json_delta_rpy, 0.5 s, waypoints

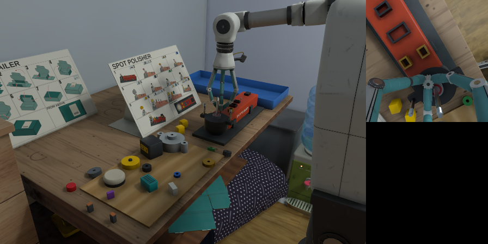R 496 -468 861, 0 0 -100, -50 87 0, 11, tips 0 -9 199, 11 8 199, -11 8 199. Base. Camera -3 468 1297, 53 -73 -44, -81 -59 0

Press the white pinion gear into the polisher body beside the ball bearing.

{"arm": {"position": {"x": 0.7, "y": 0.1, "z": -2.7}, "grip": 0.00, "thumb": {"thumb_x": -1.0, "thumb_y": 7.7, "thumb_z": -2.4}, "index": {"index_x": -13.8, "index_y": -6.2, "index_z": -5.6}, "middle": {"middle_x": 16.0, "middle_y": -7.3, "middle_z": -6.4}}, "base": {"forward": 0.0, "left": 0.1, "turn_left": 0.0}}
